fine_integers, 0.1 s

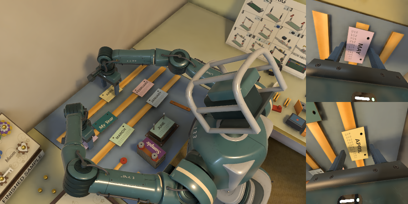R 611 -31 42, 0 -1 -100, 100 1 0, 67. L 515 236 21, 0 0 -100, 100 0 0, 68. Base. Camera -52 549 1055, 36 -50 -79, -79 -61 3
61119,-3147,4177,22073,22194,-132,6729,51541,23617,2064,22149,22230,55,6769,0,0,0

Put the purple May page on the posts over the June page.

61097,-3130,4222,22074,22192,-129,6729,51540,23611,2082,22147,22228,58,6042,-7,3,0
